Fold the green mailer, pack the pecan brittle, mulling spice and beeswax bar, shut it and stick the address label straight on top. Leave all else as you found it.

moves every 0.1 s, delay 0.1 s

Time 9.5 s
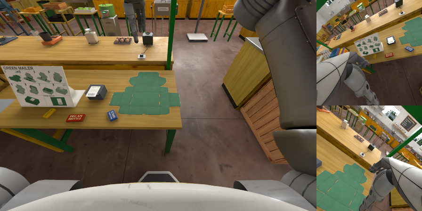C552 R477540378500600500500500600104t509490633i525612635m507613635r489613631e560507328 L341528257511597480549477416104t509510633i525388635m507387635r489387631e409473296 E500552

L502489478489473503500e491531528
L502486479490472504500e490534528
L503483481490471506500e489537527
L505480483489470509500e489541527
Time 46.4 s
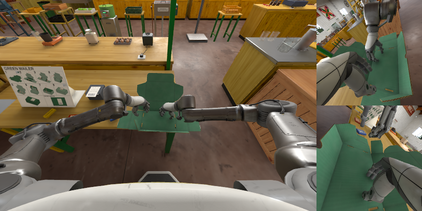C552 R515661353500600500415500552046t514520634i525582635m507582635r489582631e615587308 L474636344500600500419500442045t514480634i525419636m506418635r489418631e378603289 E500552

Ri500498500
R502506498t500502500 L503500502500501500500
R502500498 L507501506500503500500
R505490501499504499500i499498500 L510502509500505501500
R510478505498511498500 L511502509500506501500
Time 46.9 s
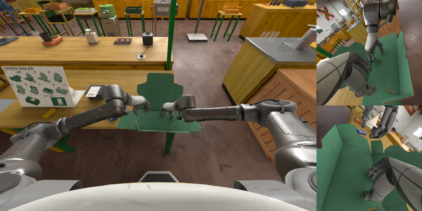C552 R515660352500600500415500552045t514521634i525581635m506583636r489582631e616586307 L476637346500600500417500444045t514480634i525419636m506418635r489418631e380603291 E500552

R513470508498517497500t500499500i500501500m500499499 L512501509500506500500
R515470509498518497500 L512502509500506500500
R519475511497518497500 L512505509500505500500
R525483513497518497500t500499500e508486500 L512508507500504500500
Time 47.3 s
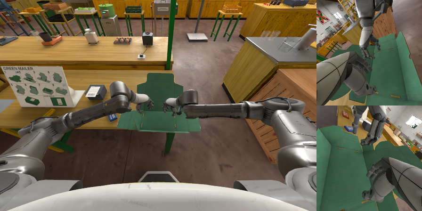C552 R520651355503600497427505568045t514521634i525581635m506582635r489582631e618583307 L480638349499600500413499451045t514480634i525419636m506418635r489418631e383602295 E500552

R531491514497519498500 L512511506
R535495515497518498500 L513513506
R537497515496518498500 L512515504
R537498516496518498500 L509518503
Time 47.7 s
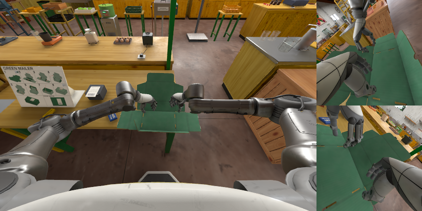C552 R534646361504599490450511586045t514520634i525582635m506582635r489582631e623577304 L486643353499600499411499454045t514480634i525419636m506418635r489418631e389604298 E500552

R537498516496518498500 L505522501
R537499516497518498500 L502524500
R537498515497518498500e506491497 L500525499
R537498515497518498500 L499525499
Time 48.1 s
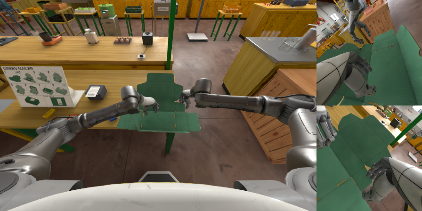C552 R548645367503599484471516594046t514520634i525582635m506582635r489582631e626575302 L488651354499600499411499454045t514480634i525419636m506418635r489418631e391608297 E500552

R529498512497515498500 L499520499
R514499506 L499510499
hold
hold
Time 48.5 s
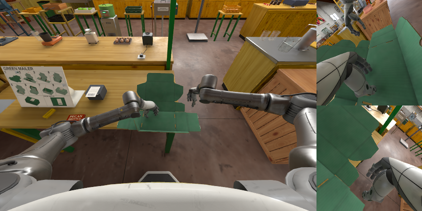C552 R559645372501598479491521597046t514520634i525582635m506582635r489582631e628573301 L487659354499600500411499454045t514480634i525419636m506418635r489418631e392611294 E500552

R499499498
hold
hold
L500499498
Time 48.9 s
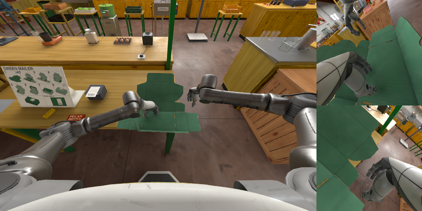C552 R559645372502598479491521597046t514520634i525582635m506582635r489582631e628573301 L487659354499600500411499454045t514480634i525419636m506418635r489418631e392611294 E500552

hold
hold
hold
R499511500499499500500 L499504499
R499523500498498499500 L500508499
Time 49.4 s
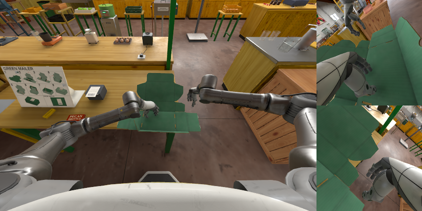C552 R559645372502598479491521597046t514520634i525582635m506582635r489582631e628573301 L487659353499600500411499454045t514480634i525419636m506418635r489418631e392611294 E500552

R499530500498498499500 L500511499
R497528500498498500500 L499509500
R490518498 L498509499i500498500
R483506498499499500500 Li500497500
